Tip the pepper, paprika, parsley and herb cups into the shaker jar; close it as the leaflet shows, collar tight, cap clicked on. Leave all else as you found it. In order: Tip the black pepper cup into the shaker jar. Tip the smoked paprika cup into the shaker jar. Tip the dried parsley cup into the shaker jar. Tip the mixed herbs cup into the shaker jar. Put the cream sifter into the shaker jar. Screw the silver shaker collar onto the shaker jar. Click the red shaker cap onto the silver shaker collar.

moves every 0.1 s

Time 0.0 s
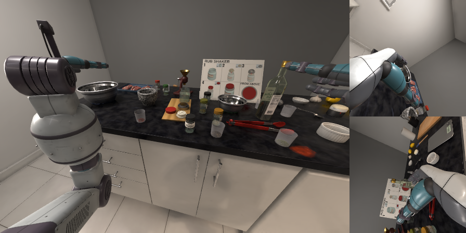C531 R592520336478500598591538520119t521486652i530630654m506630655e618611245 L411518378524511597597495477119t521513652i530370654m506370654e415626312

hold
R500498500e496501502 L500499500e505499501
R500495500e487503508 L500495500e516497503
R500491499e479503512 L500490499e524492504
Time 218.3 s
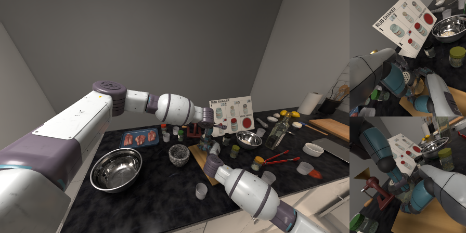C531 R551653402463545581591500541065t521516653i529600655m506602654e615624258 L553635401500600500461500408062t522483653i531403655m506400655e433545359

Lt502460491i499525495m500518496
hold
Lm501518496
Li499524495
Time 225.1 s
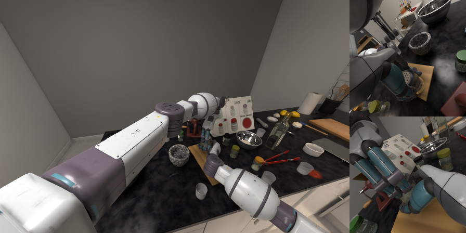C531 R552653401464545582592501540068t523515653i531601655m505604654e615624257 L551635402501600500544500590066t525485653i530400655m504398655e491563349

Rt499494500i500505500m500505500 Lt498506500i500495500m501495500
Rt499490499i499509499m500510500 Lt497509500i500491500m501491500
Rt499488500i499511500m500511501 Li499489500
Rt499493500i499507500m500507500 Lt498503500i499494500m501497500
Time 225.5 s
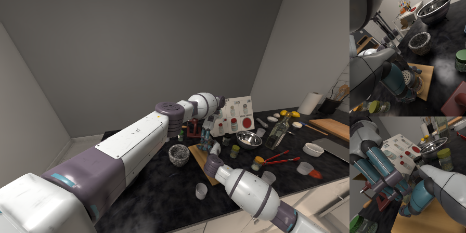C531 R552653401464545582592501540088t522504653i530611654m505614655e615624257 L551635403501600500544500590083t522493653i530390655m505389655e491563349

Rm500502500 Li500499500m501501500
Rt500501500m500499500 Lt499499500i500502500
Rt500501500m500498500
Rm500497500
Lm500501500
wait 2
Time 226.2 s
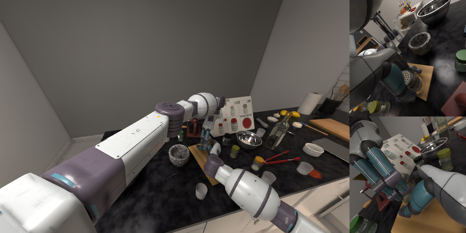C531 R552653401464545582592501540088t521504653i530612655m505612654e615624257 L551635403501600500545500590081t521493653i530391655m506391655e491563349

R500499498 L500497500m500500499
R501497495 L500493500
R503492490 L500486498500498500500
R506487483 L499480495500496500500e486487507
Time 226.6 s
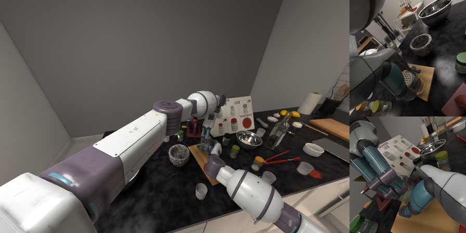C531 R552651399464545582592501540088t521504653i530612655m505612654e616624255 L551632402501600500543500590081t521493653i530391655m506391654e489562349

R511482475 L499480488500490500500e473488511
R515478468500499499500e527487478 L499485479500484500500e461494514
R522479462498497496500e534481472 L498493469499478500500e449502515
R528478459497496493500e539475466 L498496462499474500500e441505514
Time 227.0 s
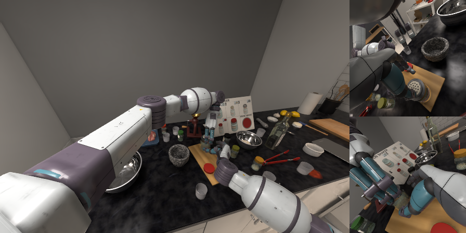C531 R560641383464548580591498542088t521504653i530612655m505612654e627619246 L551625392499600502518499598081t521493653i530391655m506391654e474558355

R535480457496494491500e542467461 L498498455499472499500e438507511
R539484456495492488500e543461457 L499500449498471499500e438509507
R542485456494491486500e541456453 L499506449498471499500e442511503
R542486456494491485500e537454451 L498515451498472498500e447514500
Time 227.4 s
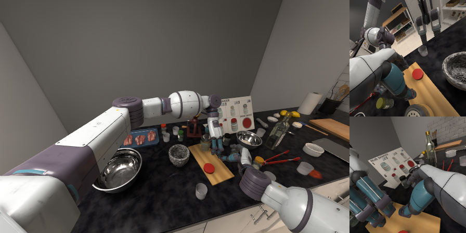C531 R574635367465558573585487551088t521504653i530612655m505612654e644603228 L550626374499600502481498598081t521493653i530391655m506391654e449561359

R540488458494491486500e531455451 L498524458498473498500e454517497
R536489462494492488500e525458454 L499531466498475498500e463518496
R528491471495493491500e517467464 L499530476498481498500e473516496
R519494481497495494500e510478475 L499522485498488499500
